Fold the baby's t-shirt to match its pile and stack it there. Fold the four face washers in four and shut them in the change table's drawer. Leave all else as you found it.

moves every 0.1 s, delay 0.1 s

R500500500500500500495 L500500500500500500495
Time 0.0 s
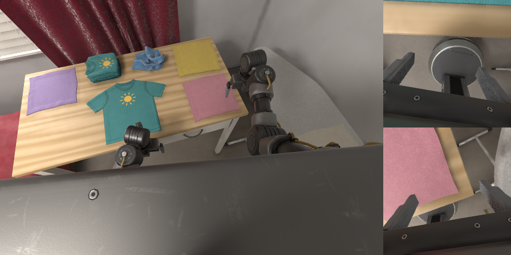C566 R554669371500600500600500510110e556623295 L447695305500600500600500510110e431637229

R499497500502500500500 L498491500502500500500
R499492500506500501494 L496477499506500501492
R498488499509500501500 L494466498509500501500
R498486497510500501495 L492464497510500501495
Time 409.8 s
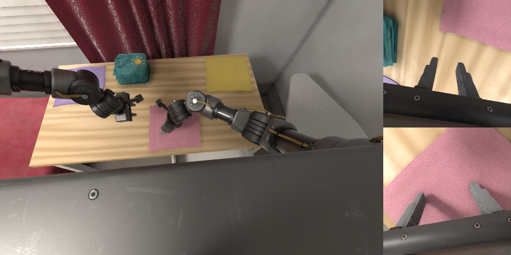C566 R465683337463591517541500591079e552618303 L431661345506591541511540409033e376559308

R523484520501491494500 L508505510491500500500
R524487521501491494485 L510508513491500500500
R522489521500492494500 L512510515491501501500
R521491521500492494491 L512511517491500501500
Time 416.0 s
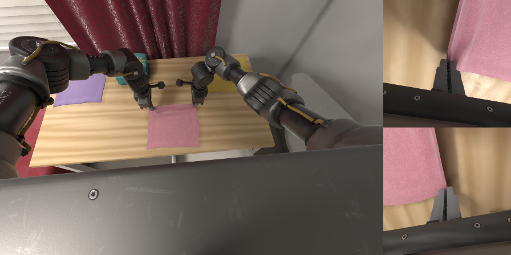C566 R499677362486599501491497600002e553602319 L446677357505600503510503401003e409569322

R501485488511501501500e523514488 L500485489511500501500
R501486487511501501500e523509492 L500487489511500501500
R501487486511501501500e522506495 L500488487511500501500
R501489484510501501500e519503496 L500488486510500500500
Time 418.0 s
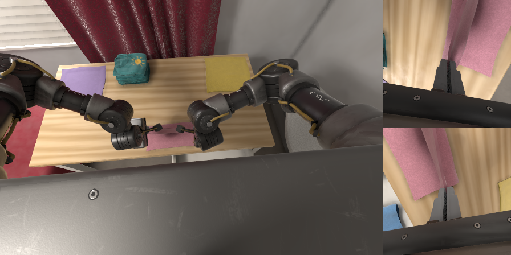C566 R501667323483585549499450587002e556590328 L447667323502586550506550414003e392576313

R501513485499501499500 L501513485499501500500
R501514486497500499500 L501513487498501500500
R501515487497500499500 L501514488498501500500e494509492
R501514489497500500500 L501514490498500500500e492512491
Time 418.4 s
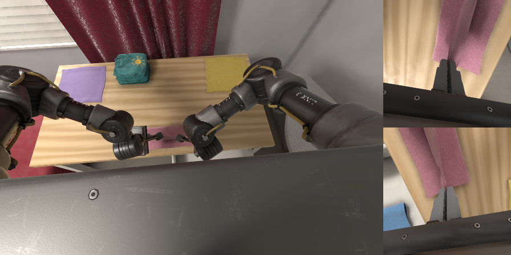C566 R501672317484586549499450587002e549590327 L448673317502587550506550413003e392581311

R500513490 L500514492498500500500e493511491
R501512492498500500500 L500512493497500500500e495508494
R501512494497500500500 L500511495497501500500e495506494
R501511496497500500500 L501510496e495506494
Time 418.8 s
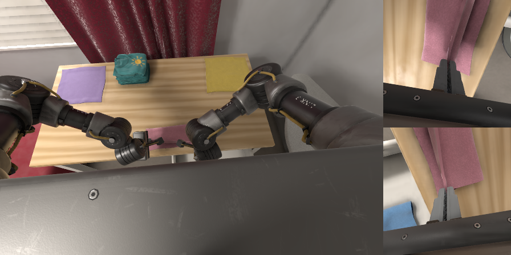C566 R501678313485587546499453588002e550593326 L448678313503588547506547412003e390585307

R501509497498500500500 L500510497498500500500e495506494
R501505498 Le497504496
R500502499499500500500 L499503500
L499501500
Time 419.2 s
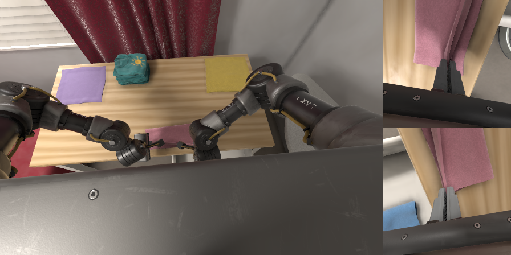C566 R501682311484589544499456590002e551593326 L448682312503590544505544410003e388587305

hold
hold
R501500500 L499500503
R501500499 L499500506
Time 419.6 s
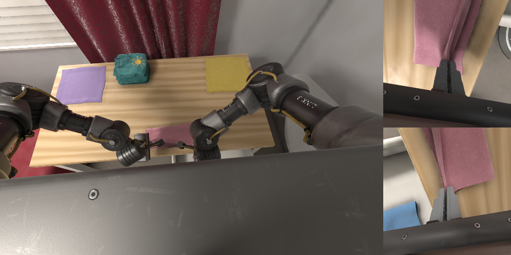C566 R501682311484589543499457590002e552593326 L448682312503590544505544410003e388588305

R501500498 L499501507
R501501498500500499510 L499501505499500500510
R501501497498500499506 L500501501497500500506
R500501497495500499512 L500501498495500500512
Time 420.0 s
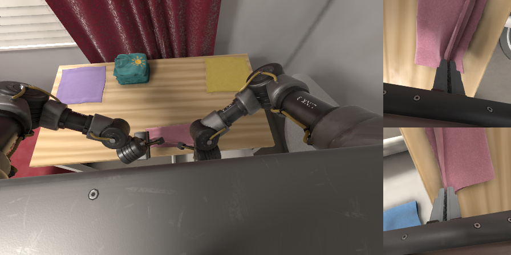C566 R501682311484589543499456590002e551593326 L448682314503590544505544410003e388587305

R500501496494500500500 L500502496494500500500
R500501496494500500514 L500502495494500500509
R500501495493500500500 L501501495493500500500
R500501495492499500507 L501500495492501500507
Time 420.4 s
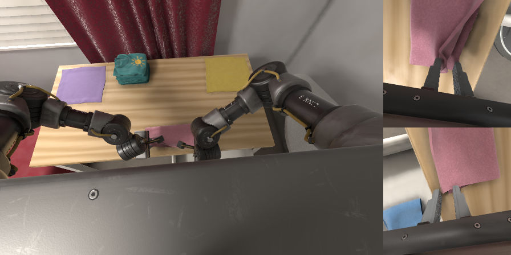C566 R502682309485592536498463593022e553592326 L448683313503593537505537407023e388587305

R500501495491499500500 L500500496491501500500
R500500495491499499507 L500501496491500500507
R500500495492500499500 L500500495492500499500
R500499495493500500507e504494504 L500500495493500499507
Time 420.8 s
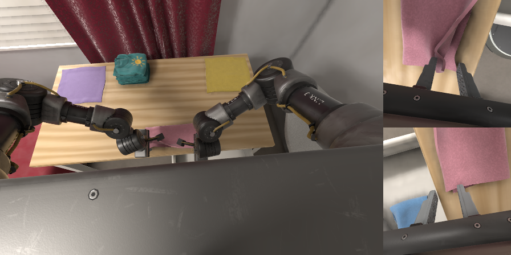C566 R501683307485596525497474597036e556590328 L448683311504597526505526403037e389585307

R500499495494500500500 L500500495494500500500
R500499496494499500500 L501500496494500500500
hold
L500499499
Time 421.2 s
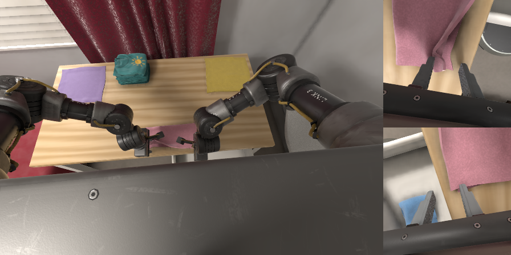C566 R501682305486598517497483598043e558588329 L448683309505598517505517402044e390584308

R500498500 L500497499
R500494499 L500494500501500500500
R500489499501500500500 L500489500
R500486500 L500486500501500500500
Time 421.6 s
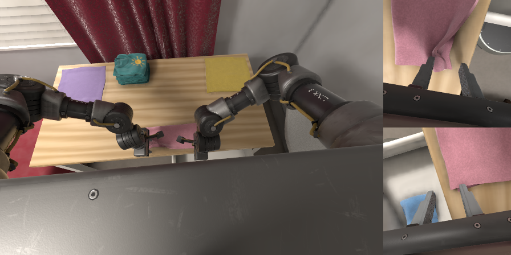C566 R502681305485598515497484599043e558588330 L448682309505599516505516401044e389583308

R500490501501500500500 L500489500
R500496501 L500496500
hold
hold
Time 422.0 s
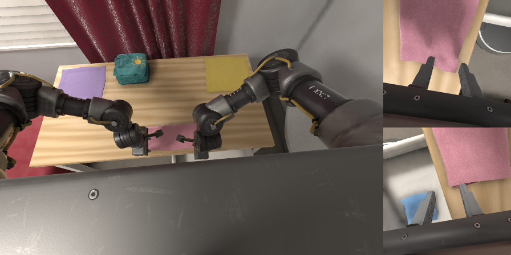C566 R502678305485598517496483598043e557586331 L448678309505598517505517402044e389581309

hold
hold
L501500500
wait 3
R500500498500499503500 L500500501500496499500
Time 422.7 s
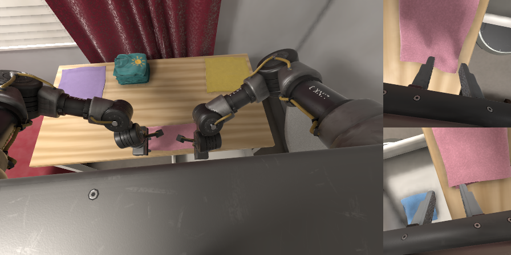C566 R502678305485598517496483598043e557586331 L448678309505598517505517402044e389581309

R500500496501497505500 L499500502500492498500
R501500496501496506500 L499500503500490498500
R500500496501497506500 L499500504499490498500e497498500
R500500496501497506500 L498500504499489498500
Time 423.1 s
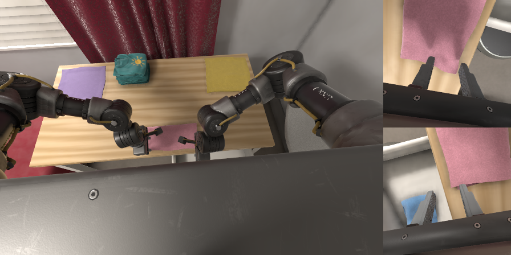C566 R502678304480597517494482598043e562587330 L448678310505598518514517402044e388582308

R501500496502497506503 L498500504499489497497
R501500496502497505500 L498500503499490497500
R501500496501497505500 L499499503500490497500
R500500496501497505500 L499499503500490498500
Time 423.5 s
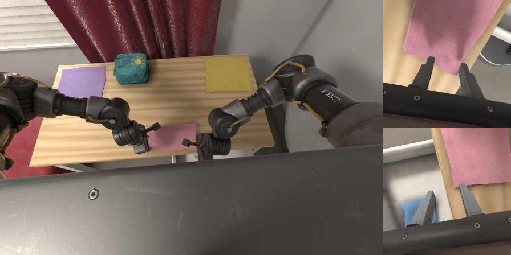C566 R502678302472594518492479597044e570589328 L447678311506598517529514405041e387581308

R501499496502498505500 L499500503499490498500
R501499496502498504500 L499500504499490498500
R502500496502498504500 L499500503499490497500
R501500496502497504500 L499500503500490497500
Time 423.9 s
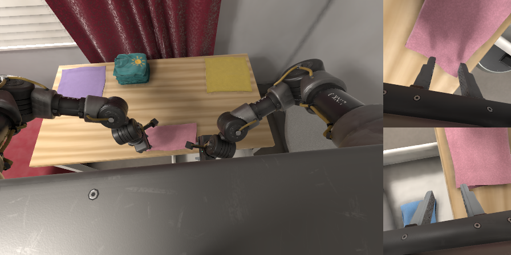C566 R502678301466592519490477597046e577590326 L447678313507598517542513410041e385582307

R501500496502498503500 L498500503500490497500
R500499495502498503500 L499500503499490498500
R501500495502498504500e517508490 L499500503499489498500
R502500496503498504500e520511486 L499500503499489498500
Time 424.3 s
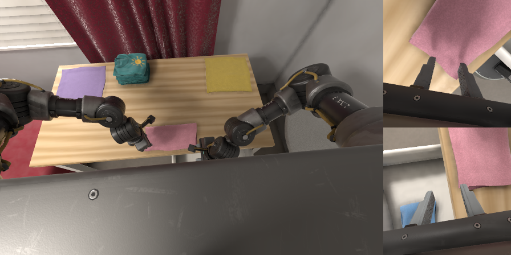C566 R502678299461590520488473596046e582592324 L446678314508598517555510417041e383582305

R502500496503498503500e520512485 L499500502499490497500
R501499496503498503500e518512485 L500499502499490497500
R501500496503498503500e518511485 L499500502500490497500
R501500496503498503500e517511484 L499500503500490498500
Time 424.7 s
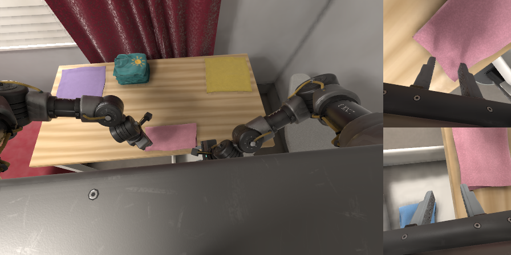C566 R503678298456587522486469594046e589597319 L446678315509598517567507426041e382583304

R502500496503498503503e517511482 L499500503500490498497
R502500496503498503500 L499499503499489497500
R502499496503499503500 L499500502499489497500
R501499495504499503500 L499500501499490497500e498500499
